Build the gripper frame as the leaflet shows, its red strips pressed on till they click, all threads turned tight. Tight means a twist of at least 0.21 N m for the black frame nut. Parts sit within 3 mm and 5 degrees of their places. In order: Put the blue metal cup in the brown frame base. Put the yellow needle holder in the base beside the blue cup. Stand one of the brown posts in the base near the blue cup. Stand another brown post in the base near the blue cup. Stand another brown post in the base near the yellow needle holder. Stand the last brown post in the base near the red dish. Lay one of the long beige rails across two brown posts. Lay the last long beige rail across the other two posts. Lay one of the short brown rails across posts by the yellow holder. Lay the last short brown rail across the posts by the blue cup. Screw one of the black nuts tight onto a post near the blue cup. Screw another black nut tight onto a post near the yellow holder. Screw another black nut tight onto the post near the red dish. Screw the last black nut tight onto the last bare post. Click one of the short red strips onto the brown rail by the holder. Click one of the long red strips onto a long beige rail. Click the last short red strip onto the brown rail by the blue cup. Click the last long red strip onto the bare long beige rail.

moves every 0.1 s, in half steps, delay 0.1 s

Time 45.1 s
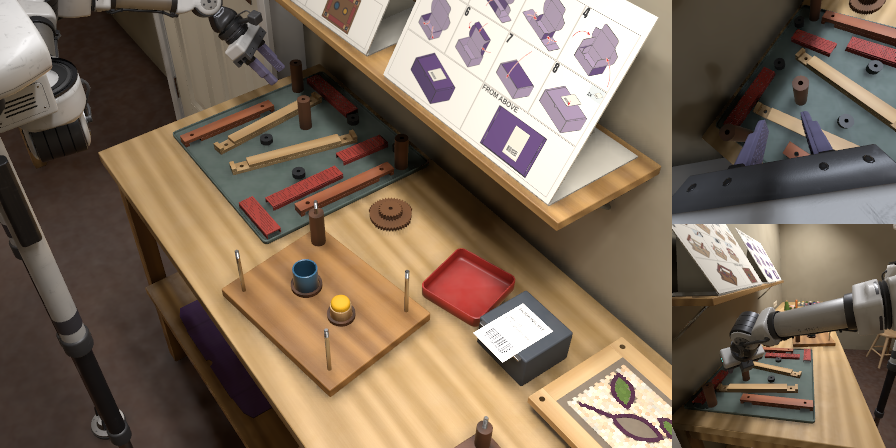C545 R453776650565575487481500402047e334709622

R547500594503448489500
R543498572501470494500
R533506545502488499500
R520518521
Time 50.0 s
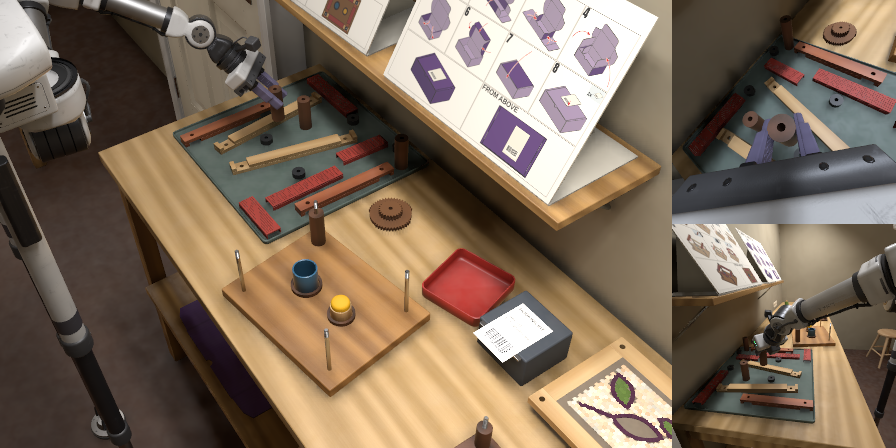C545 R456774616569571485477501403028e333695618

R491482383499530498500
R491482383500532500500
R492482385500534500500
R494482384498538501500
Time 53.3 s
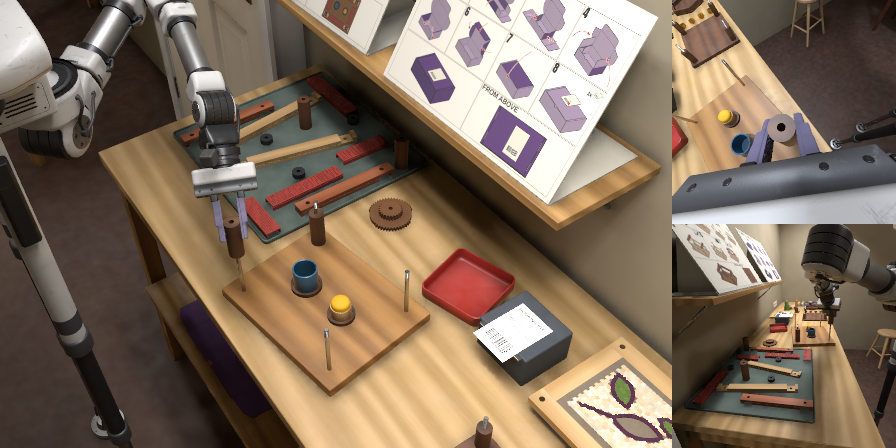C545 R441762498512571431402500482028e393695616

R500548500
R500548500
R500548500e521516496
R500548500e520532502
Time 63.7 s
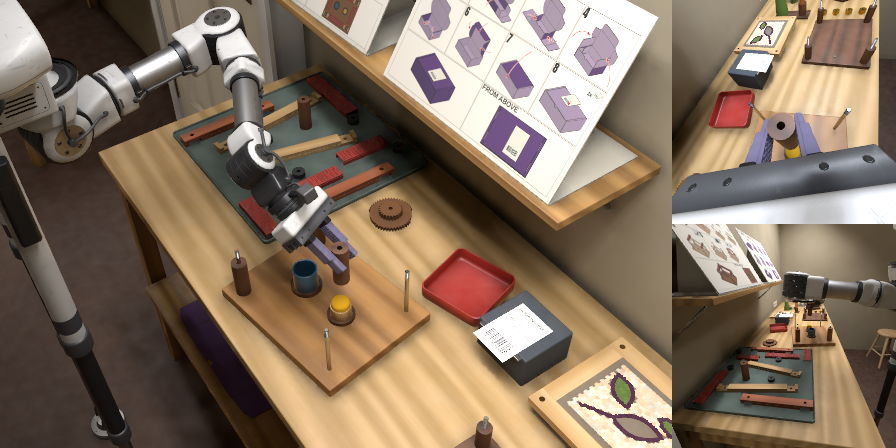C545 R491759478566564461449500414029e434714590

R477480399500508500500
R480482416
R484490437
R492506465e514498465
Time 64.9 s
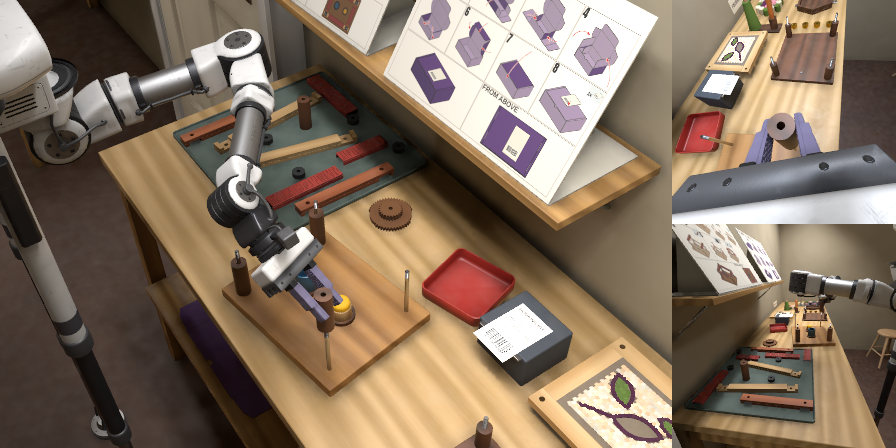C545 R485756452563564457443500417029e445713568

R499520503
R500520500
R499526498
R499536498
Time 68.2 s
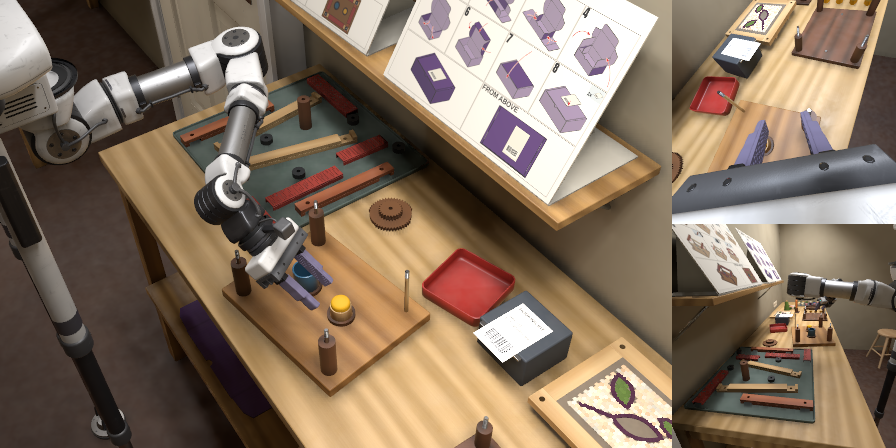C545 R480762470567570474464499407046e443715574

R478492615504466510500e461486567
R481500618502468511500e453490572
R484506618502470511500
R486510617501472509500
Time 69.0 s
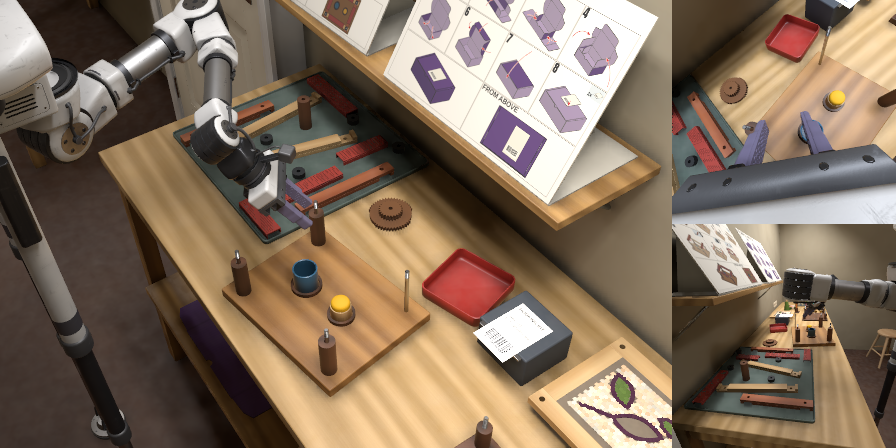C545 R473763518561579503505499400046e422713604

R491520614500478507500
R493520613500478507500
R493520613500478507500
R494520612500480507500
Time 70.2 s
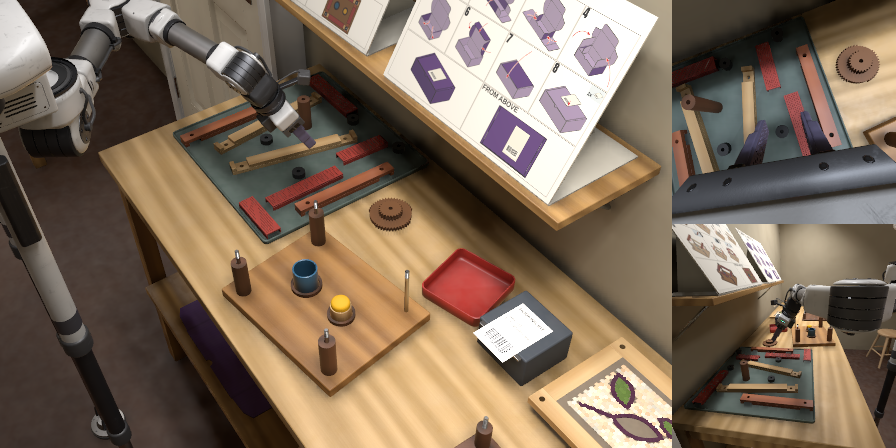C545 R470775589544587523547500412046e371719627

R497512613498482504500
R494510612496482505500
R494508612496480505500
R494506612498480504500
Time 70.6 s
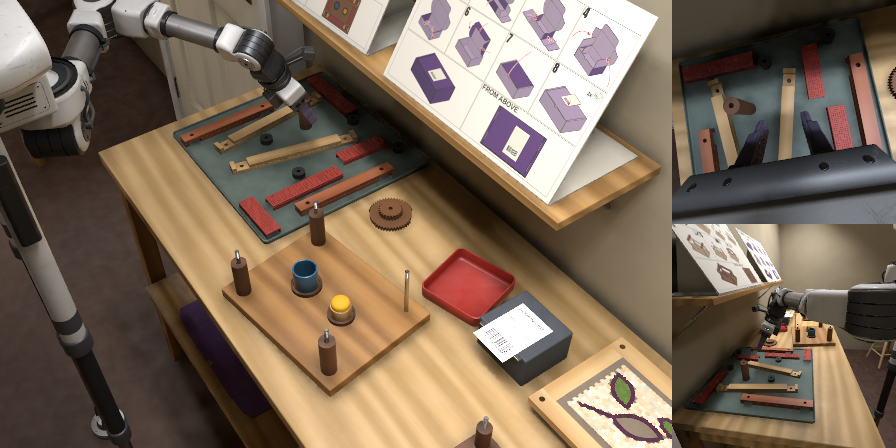C545 R469777613537589526558500419046e363721628

R495506602498486504500
R496504585499492503500
R498506560
R498514532
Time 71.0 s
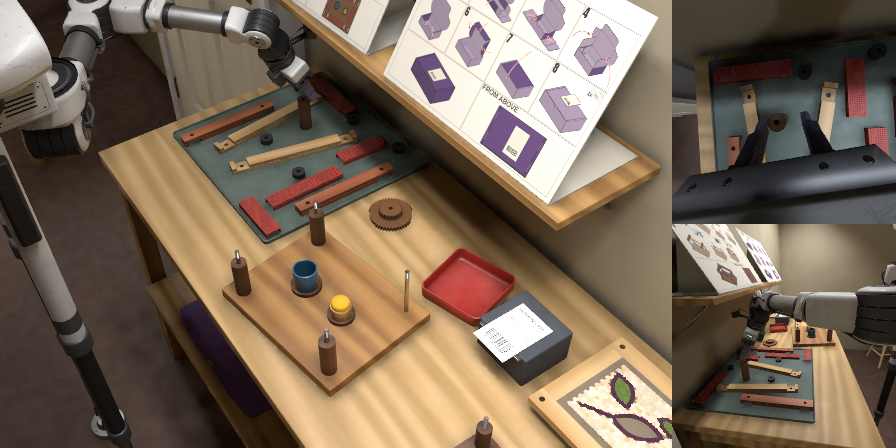C545 R469778633532590528566500424046e360721628

R499516510
R500510500
hold
hold
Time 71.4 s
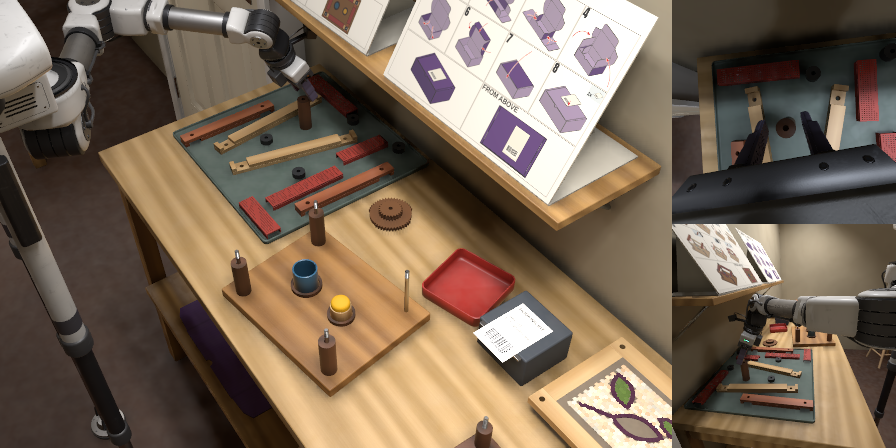C545 R468780635532590528566500425046e359723628

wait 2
R500518500
R497536499
R497548499
R499546498
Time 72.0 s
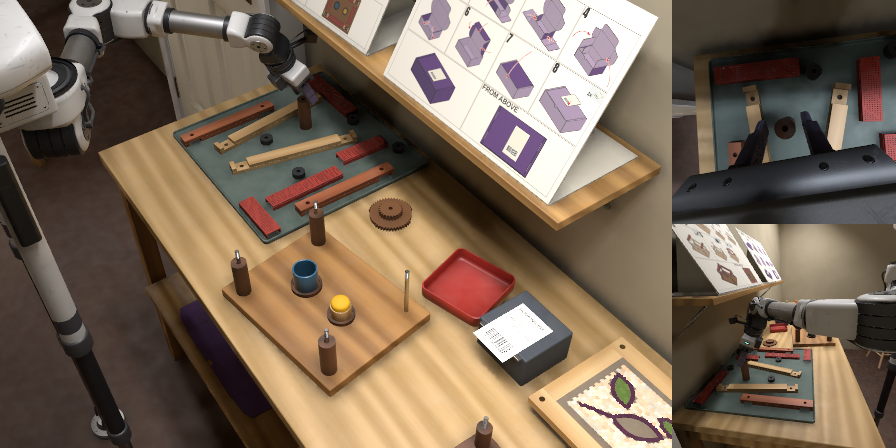C545 R468784635532590528566500424046e359725628

R499540498
R500530500
R500514500500502500500
hold
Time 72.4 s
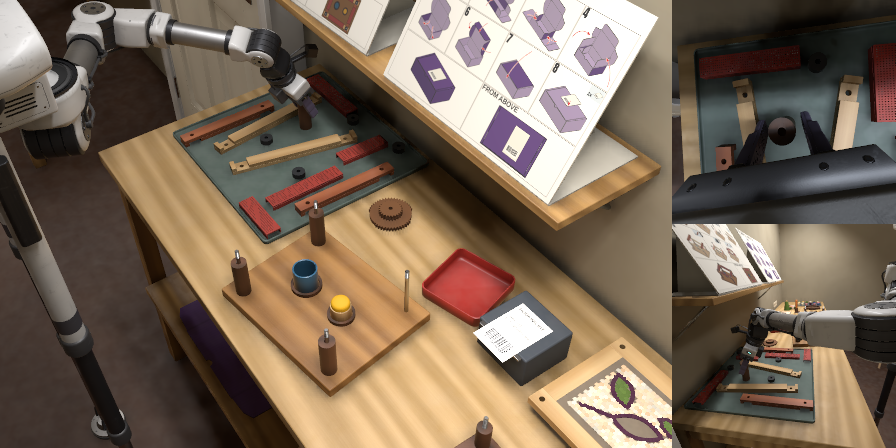C545 R468792635532590528566500425046e359729628

R500500500
hold
R500500500500500500476
hold
hold
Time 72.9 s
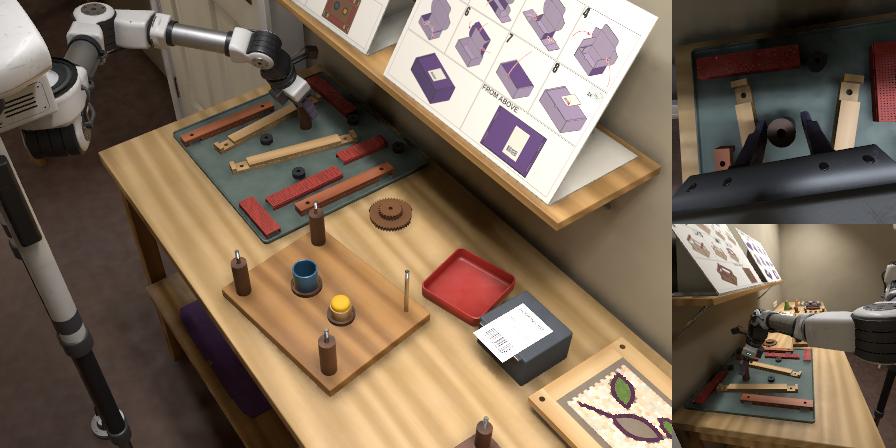C545 R468793635533590528565500424046e359729628

hold
hold
hold
R500498500
R500482500
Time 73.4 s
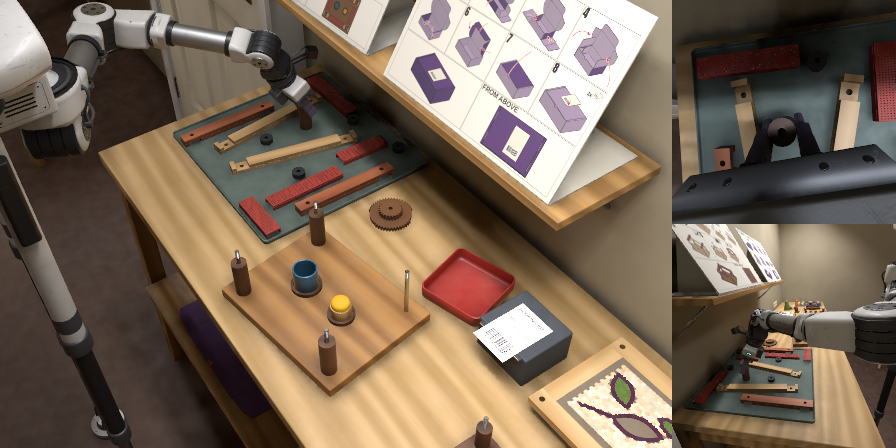C545 R468793635533590528565500424029e359729628

R500464500
R500456500
R500462500
R501478502
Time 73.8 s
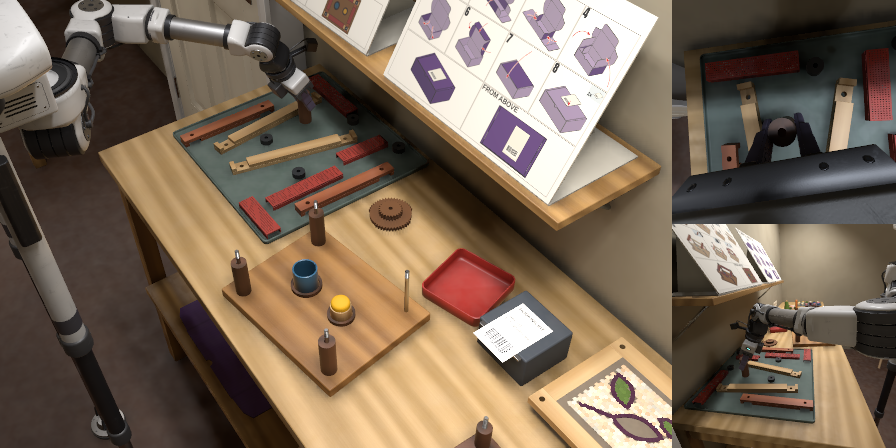C545 R468787635533590528565500424029e359726628

hold
hold
hold
R504494488500502500500
R512486474500506500500
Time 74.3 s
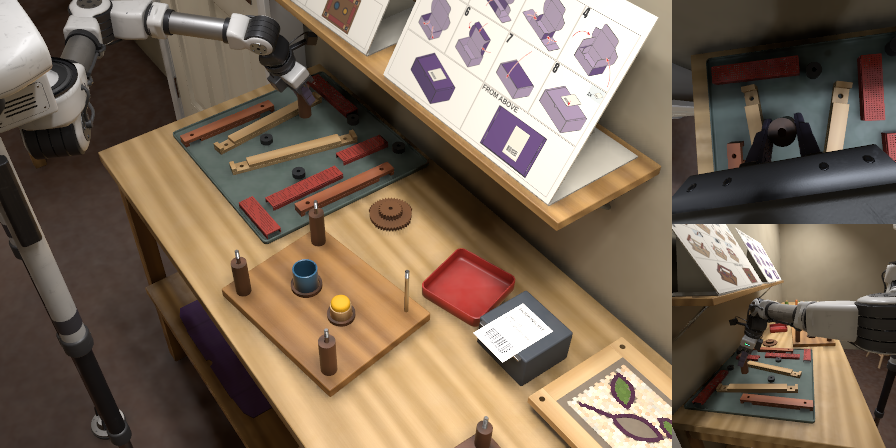C545 R468784635533590528565500424029e359725628

R522482449500514500500
R532482426500520500500
R535484405500526500500
R534486396500530500500
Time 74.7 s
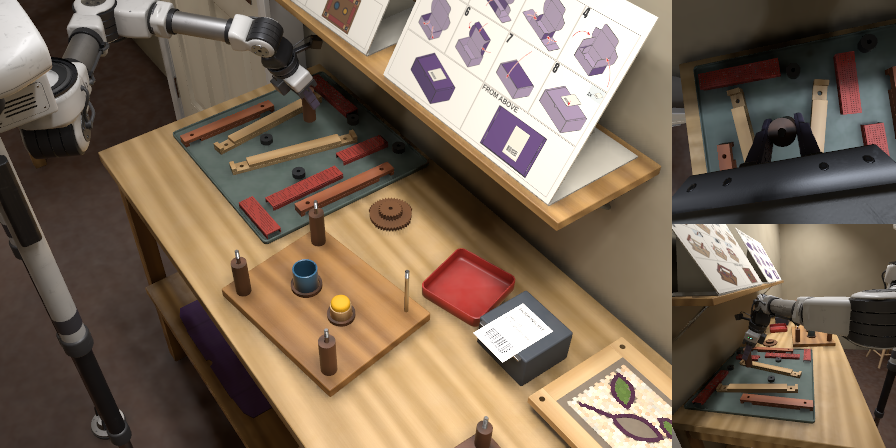C545 R472781625535590525558500418029e363723628

R530490389500532500500
R527492389498532501500
R526492390498530501500
R526490390499528498500
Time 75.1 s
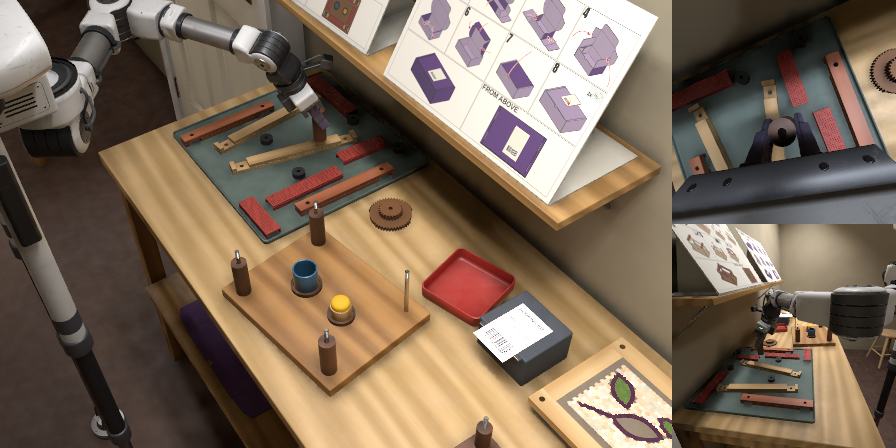C545 R479779602539590517538500408029e372722627

R527488391499524498500
R529486392500520500500
R530482394500516500500
R533480394500516500500
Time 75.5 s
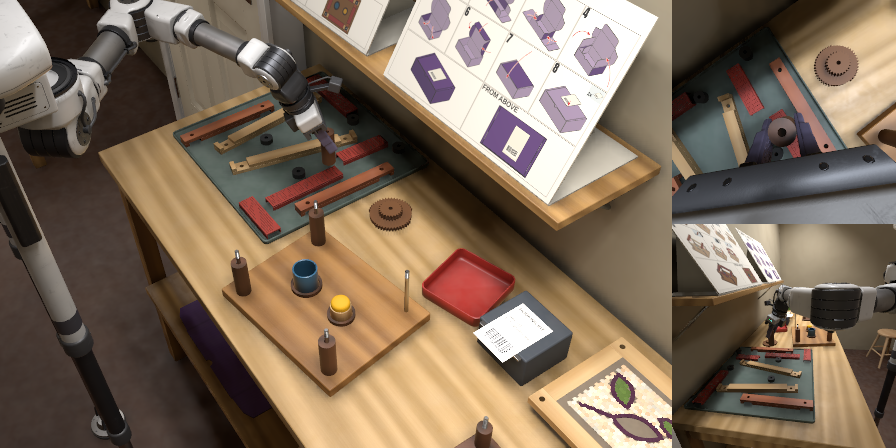C545 R484776579542590509521500402029e384721625

R534480396498514501500
R537480397497512499500
R538478399499512498500
R538476399500512500500
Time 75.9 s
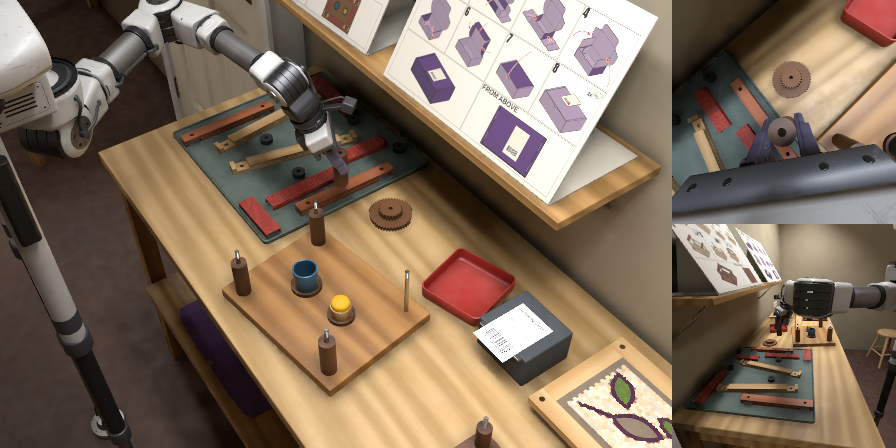C545 R491772557542590504511500401029e401718618

R538476399500510500500
R541476399499510498500
R541476399499510498500
R542474401500510500500
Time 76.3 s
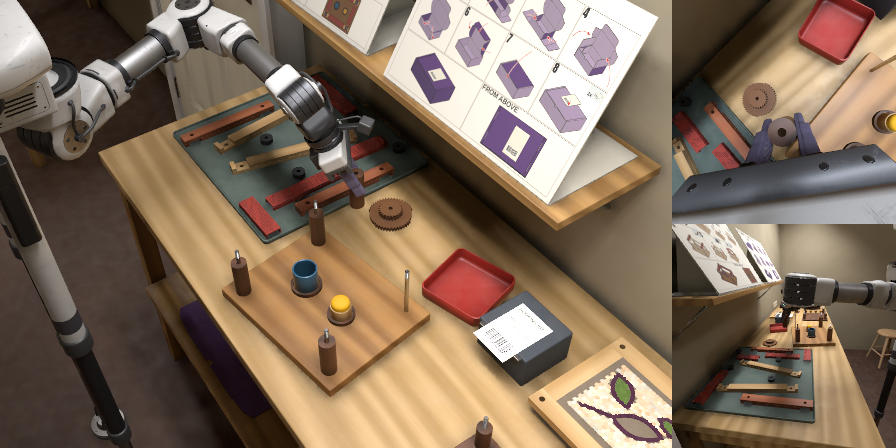C545 R499767536543590501503500400029e418716607

R542474401500508500500
R542474401500508500500
R542474401499508498500
R542474401501508497500
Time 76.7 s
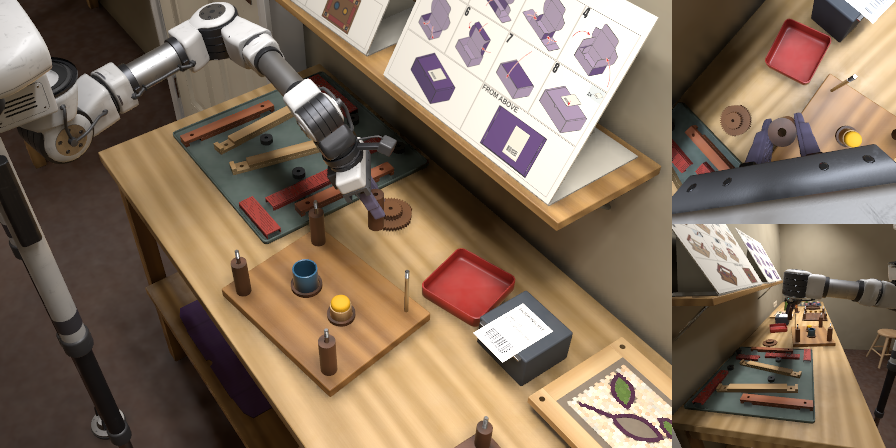C545 R507762515542591498497499400029e433713591

R543474403502506499500
R542476408500504500500
R535482424
R526488444
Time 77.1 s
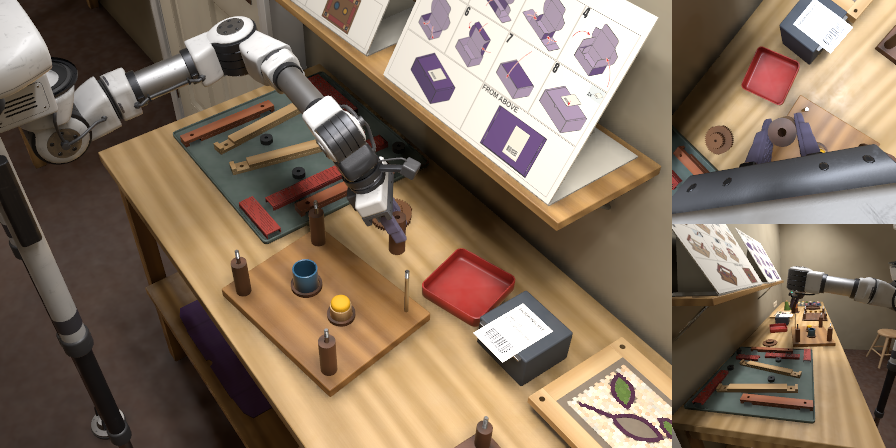C545 R516756494542591497493500400029e443710573

R513504468
R504518488
R502518499
hold
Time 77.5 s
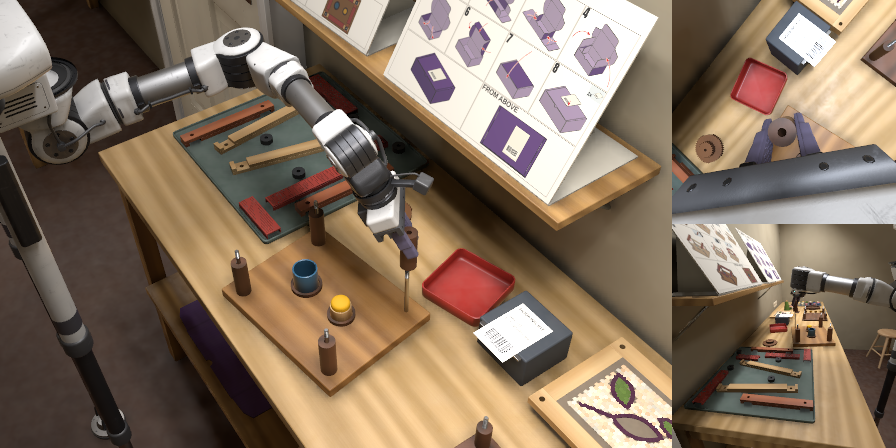C545 R519757486543590496493499400029e446711565

hold
hold
hold
R498506501
R496514500
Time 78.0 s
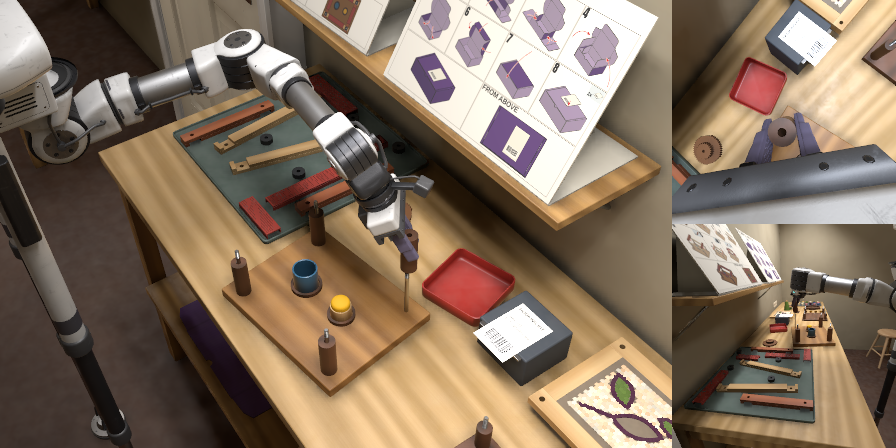C545 R520758486543590496493499400029e446711565

R496518500
R498520501501502502500
R500528500
R500536500500500500500
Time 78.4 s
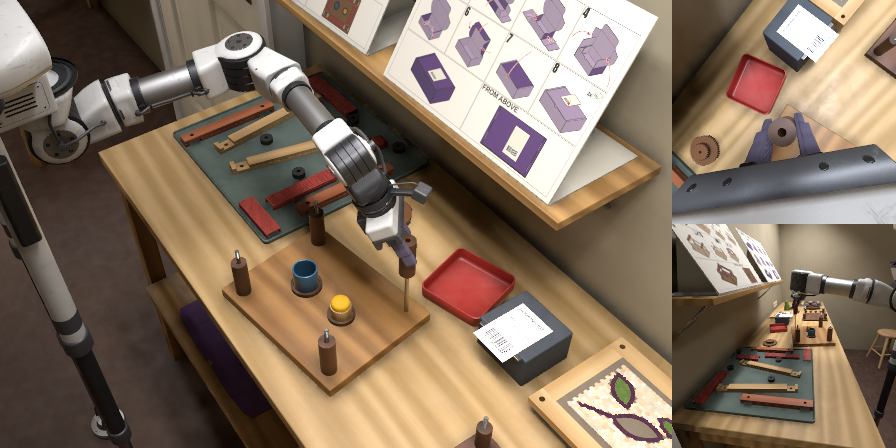C545 R519762486542591496492500400029e446713566

R500544500
R500548500
R500550500
R500548500
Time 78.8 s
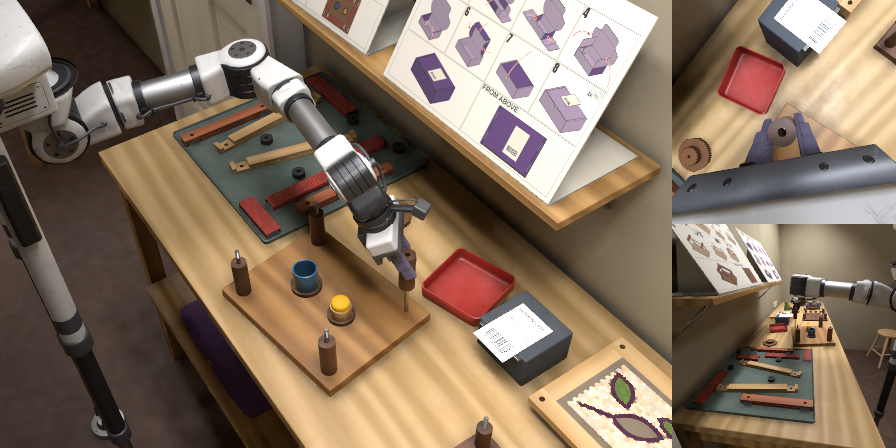C545 R519771486542591496492500400029e447717566

R498548501
R498548501
R499548498
R499546498
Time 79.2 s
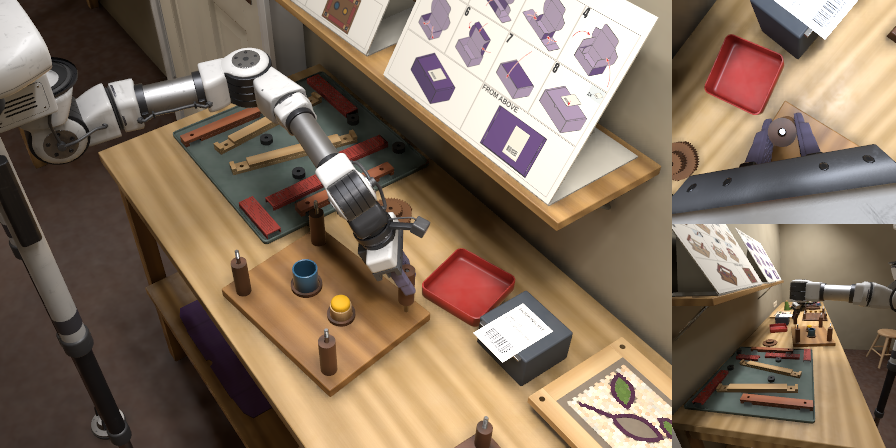C545 R519781486543590496492500400029e447722566

R500536500
R500526500
R500512500
hold
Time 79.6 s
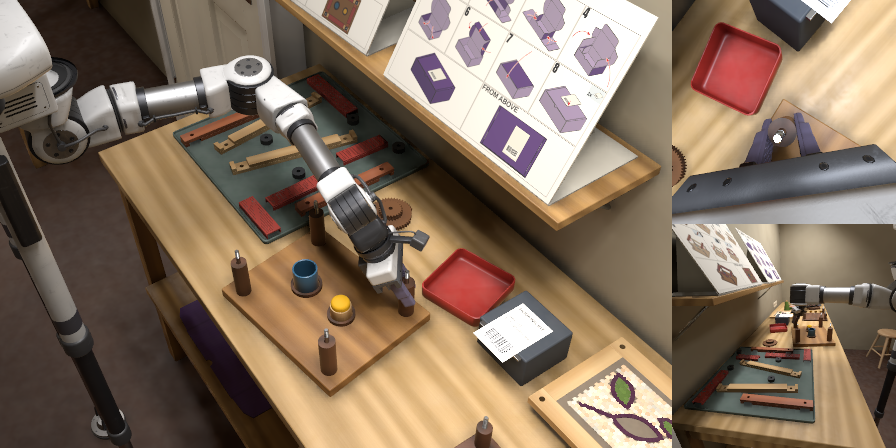C545 R519788486543590496492500400029e447726566

hold
R500504500500500500515
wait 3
R500502500
hold
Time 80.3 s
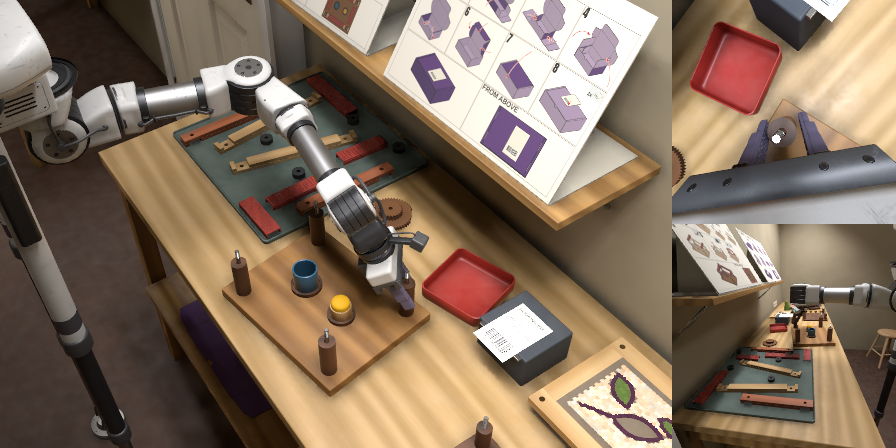C545 R519789486543590496492500400044e447726565

R500486500
R500466500
R499444503
R499430503
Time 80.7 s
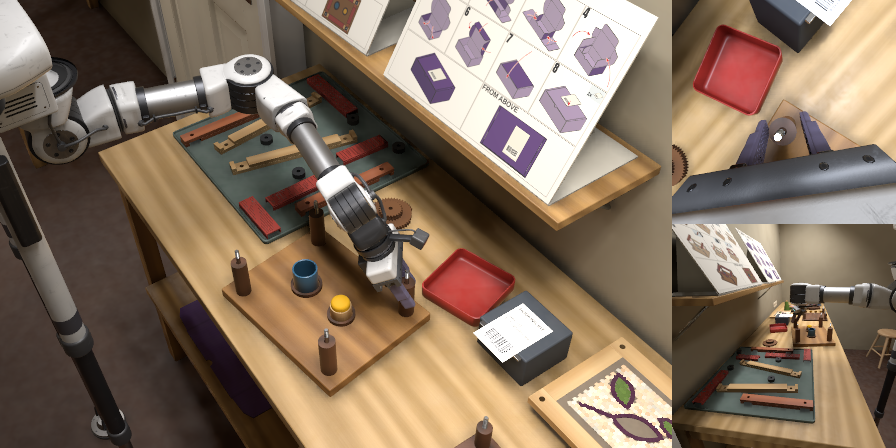C545 R519786486543590496492500400044e447725566

R493424516499498503500
R484424538500496504500
R471436563500494507500
R459456582501492509500
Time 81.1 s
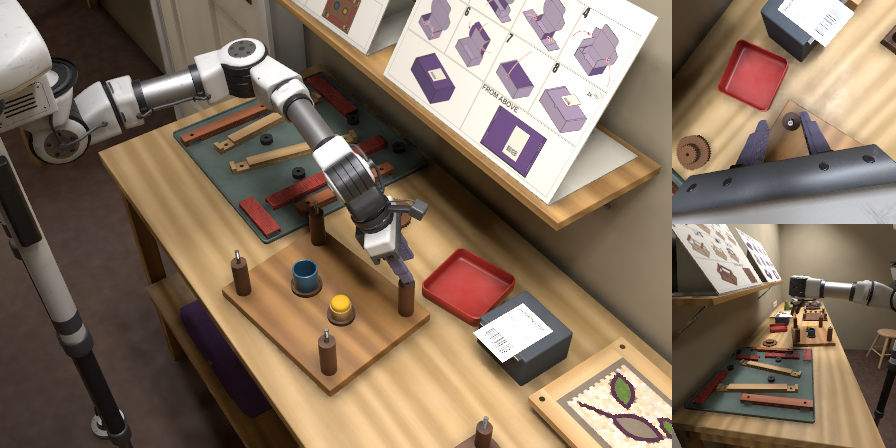C545 R517770490541591497493500400044e445717569

R450478594502490511500
R446494599500490512500
R445508598499490510500
R444518596499490510500
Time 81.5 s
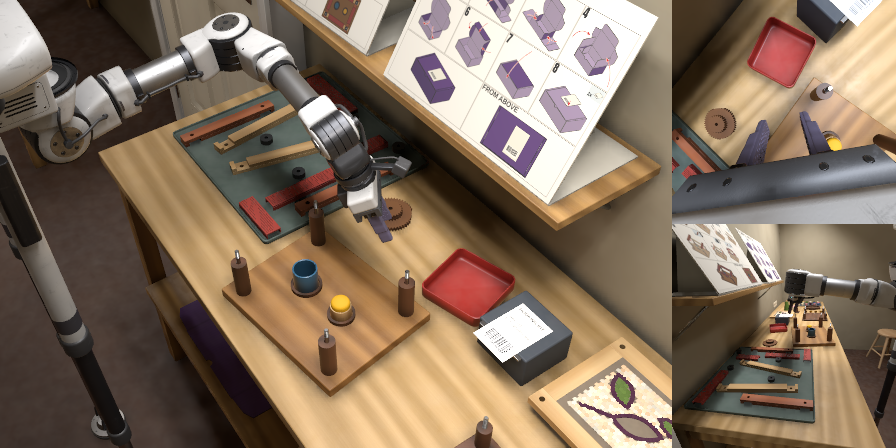C545 R508764508535593500500500400044e437713585

R442526593500490512500
R442530593500490512500
R441536591499490510500e437524565
R442540588499490510500
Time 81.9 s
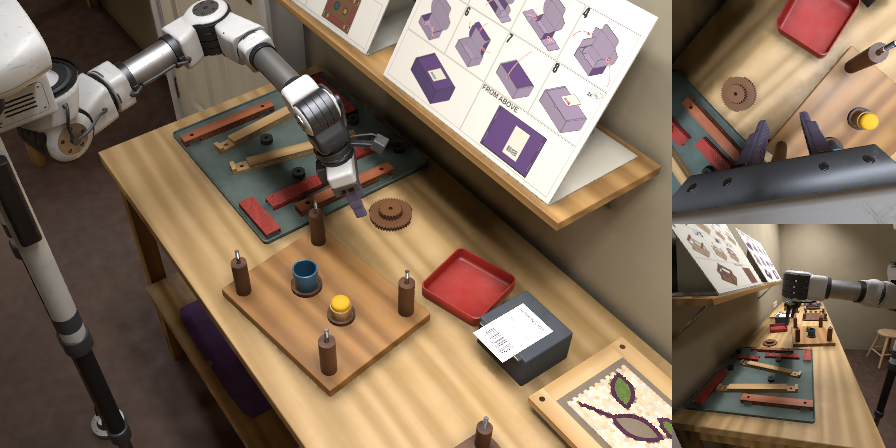C545 R496769528529596502507500400044e425714600

R442542588499490510500
R443542587500490512500
R445542589500490512500
R446542588497490511500
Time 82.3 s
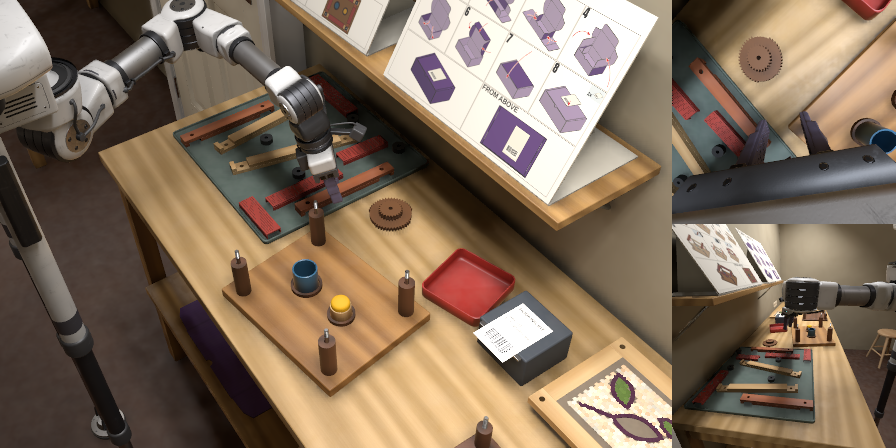C545 R484778547522598503514500401044e410719613

R447544589497490511500
R450542590497490511500
R452538593498490513500
R456534596497488511500
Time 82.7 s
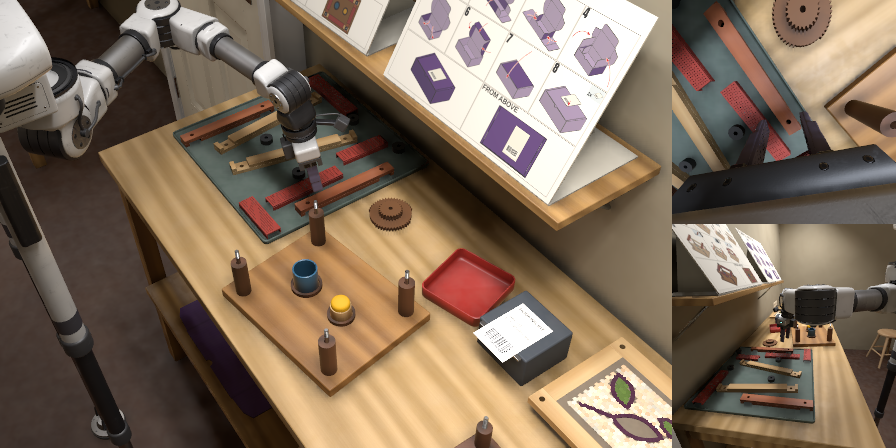C545 R473787566514599503521500402044e395723622

R460530598497488511500
R464526600497488511500
R467520603499490510500e448508511
R474514601499490510500e458508508
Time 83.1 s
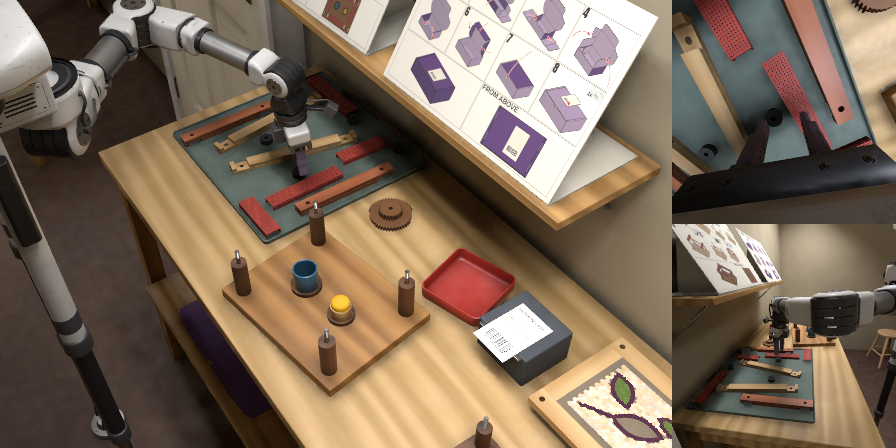C545 R465793587506600501529500404044e380725626

R481510587498492508500
R489506566
R494504539
R499502517
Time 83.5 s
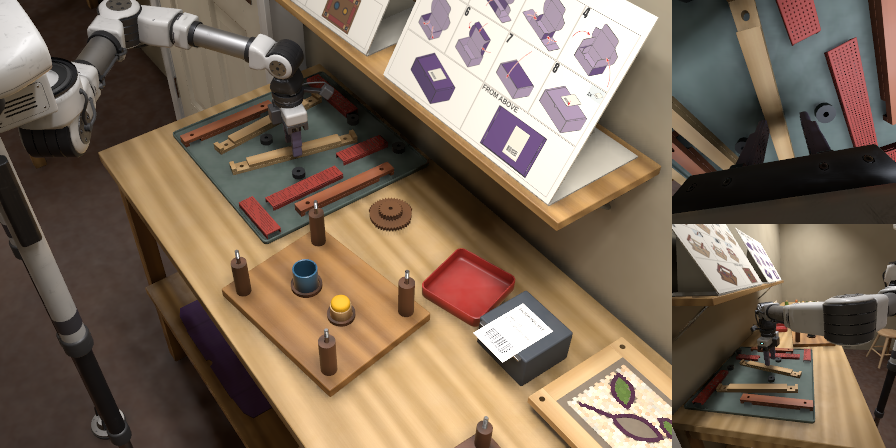C545 R461795605500600500535500406044e373726627

hold
hold
hold
hold
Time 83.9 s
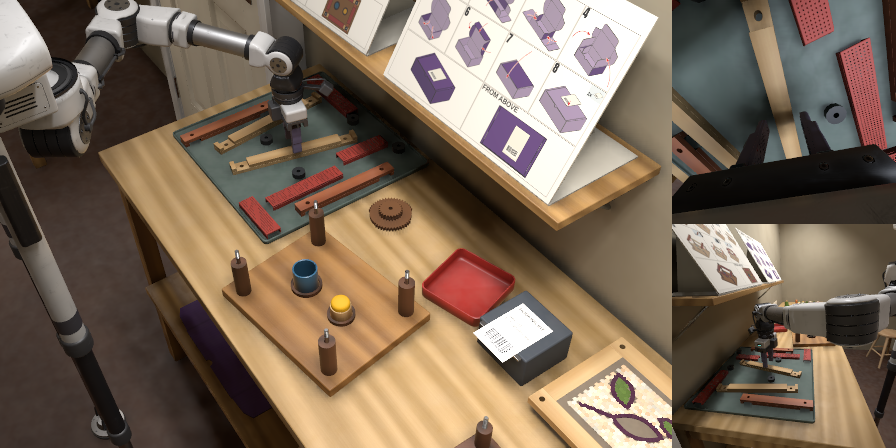C545 R461796607500600500534500406044e373726627

hold
R500518500
R497534499
R497538499
R500530500
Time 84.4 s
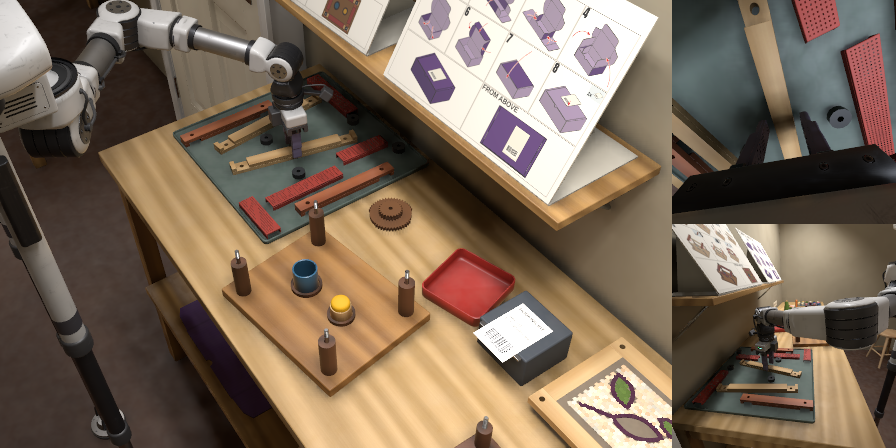C545 R460800607500600500534500406044e373728627

hold
R500506500
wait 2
R500500500500500500460
R500500500500500500460
R500500500500500500460
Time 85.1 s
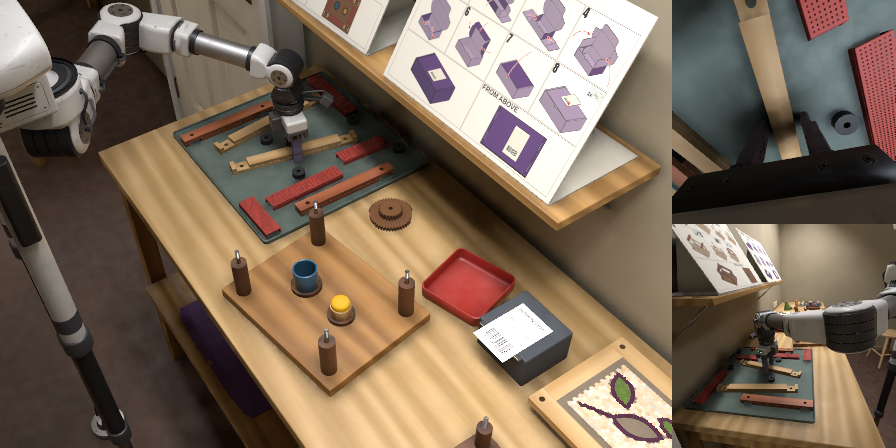C545 R461803607500600500534500406044e373730627

hold
R500500500500500500467
hold
R500490500
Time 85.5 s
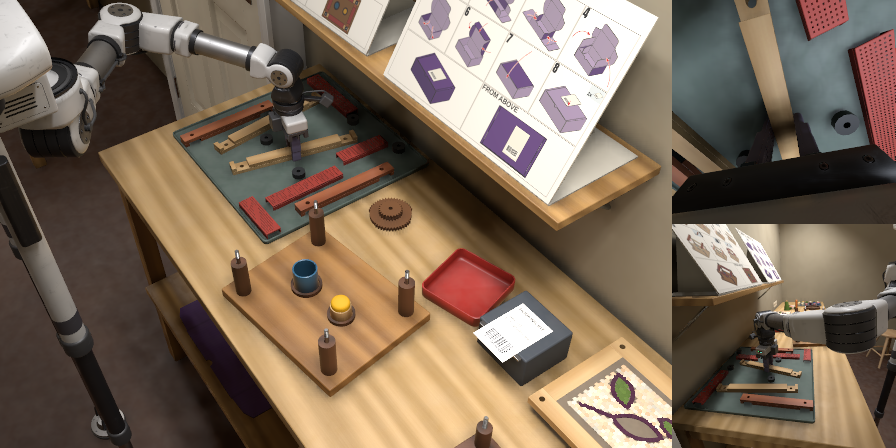C545 R461803607500600501534500406028e373730627

R500470500
R500458500
R500458500
R500470500
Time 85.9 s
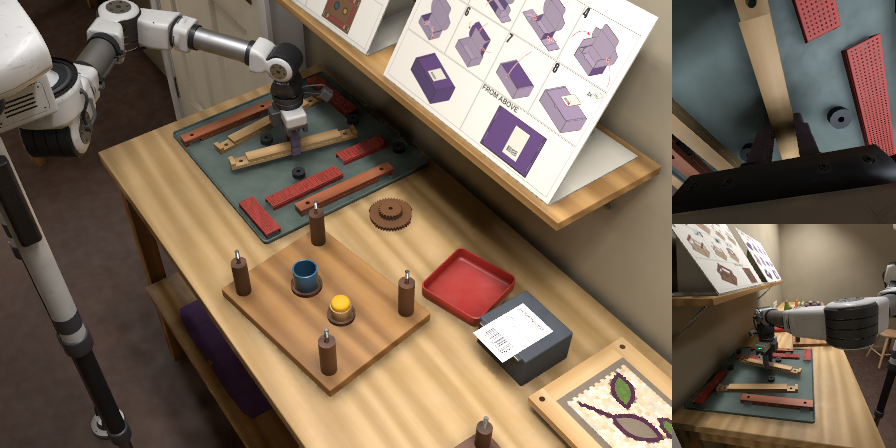C545 R460798607500600501534500406028e372727627

R500486500
hold
hold
hold
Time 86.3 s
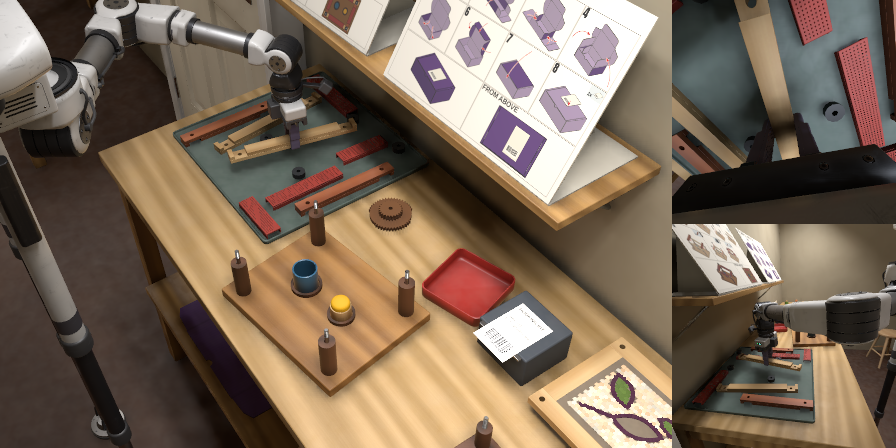C545 R461794607500600500534500406028e372725627

R495494489500506500500
R489488471500512500500
R482480445500520500500
R479474421500528500500
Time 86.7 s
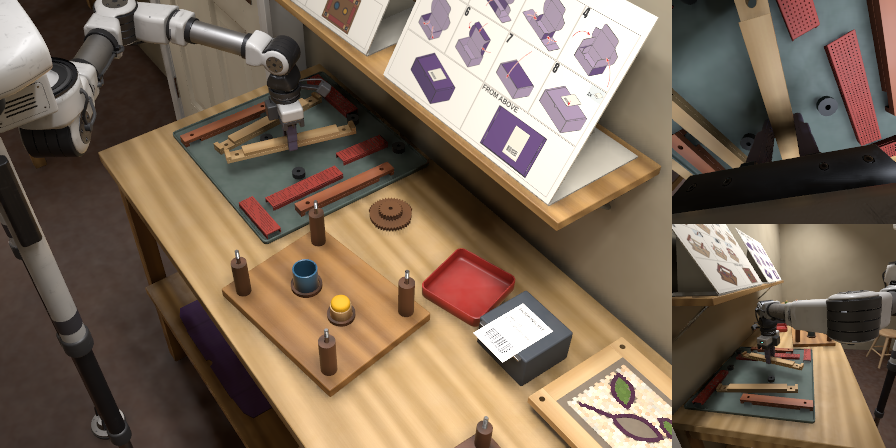C545 R459793603500600501529500404028e372724627

R480468404500532500500
R483462397500530500500
R489454396498528501500e536484494
R495452397498528501500
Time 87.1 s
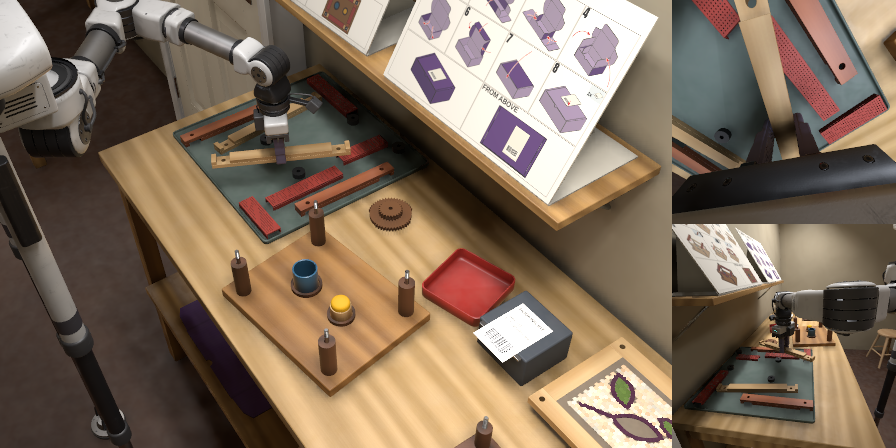C545 R455786583501600501507501400028e374720627

R499450397498528501500
R503450399500526500500
R506448400500526500500
R508450399500526500500
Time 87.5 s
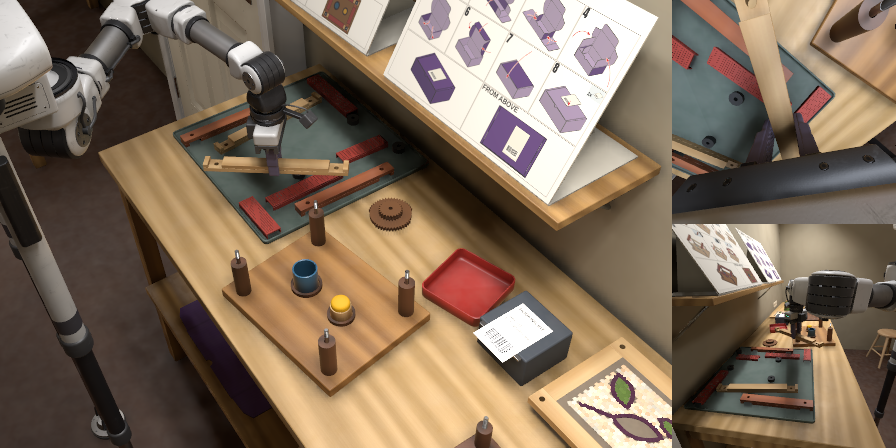C545 R455775562501600501488501401028e386716624

R510450399500526500500
R514452397498526501500
R515454396498526501500
R515458396500526500500
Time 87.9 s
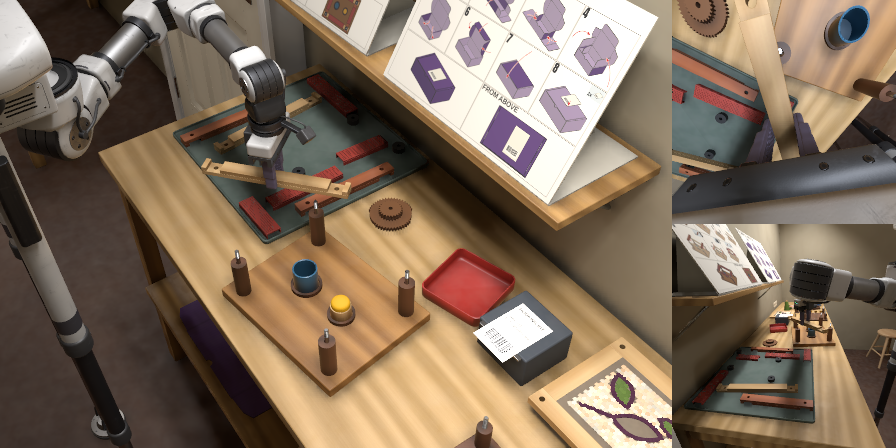C545 R457765540500600500469501405028e403709616

R517464395500526500500
R516470393500526500500e583488429
R515476392499528498500
R514484390499528498500
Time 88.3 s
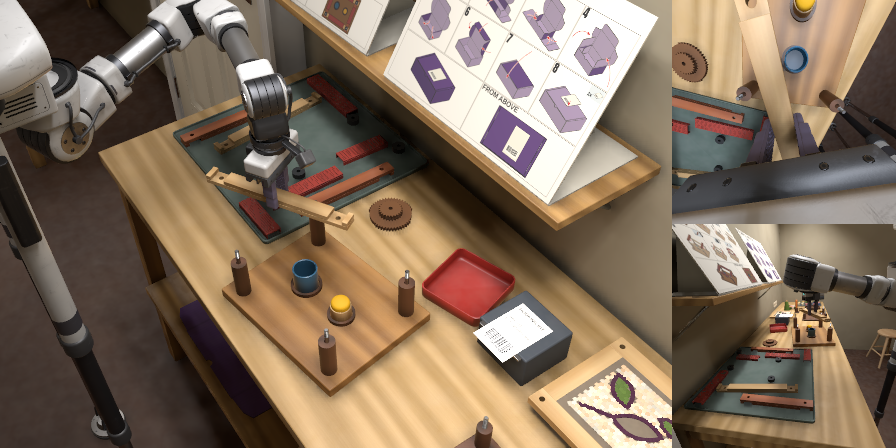C545 R460758518500600501451501413028e421705602

R513494388498528501500
R510506388498528501500
R505520391499530498500
R502532397499528498500
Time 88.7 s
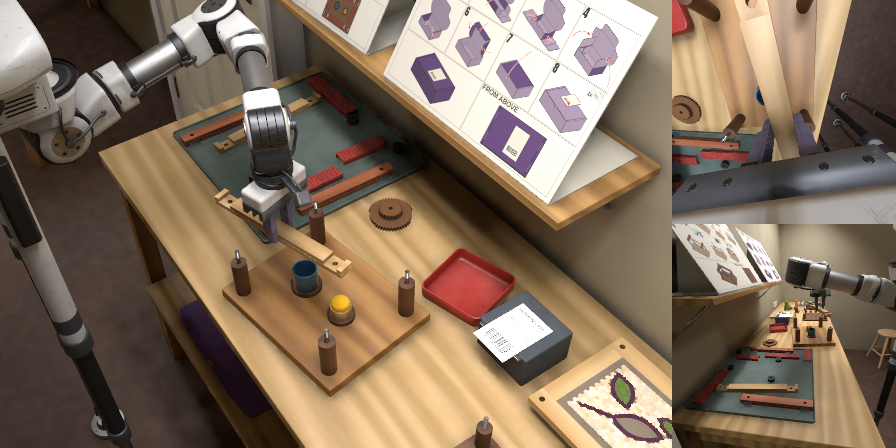C545 R462757494500600500434500425028e435704584

R499536418500520500500
R496536441500510500500
R497534469
R498528489
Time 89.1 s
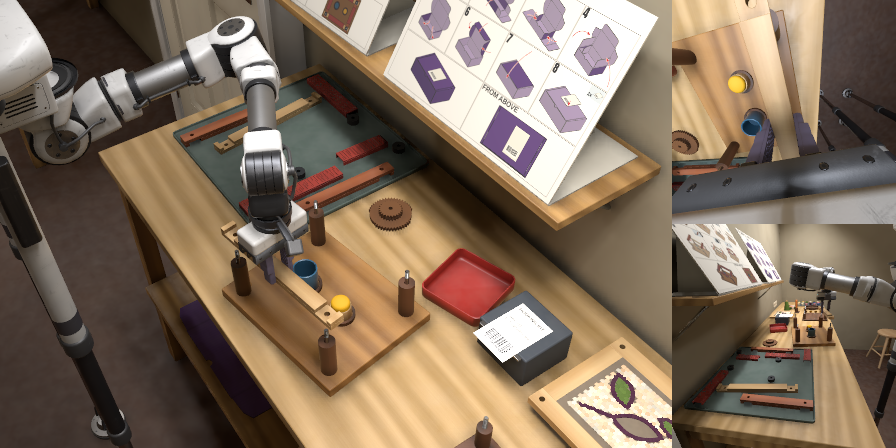C545 R461765479500600500425501433028e444707569

R500518500
hold
hold
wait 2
R498506501499500498500
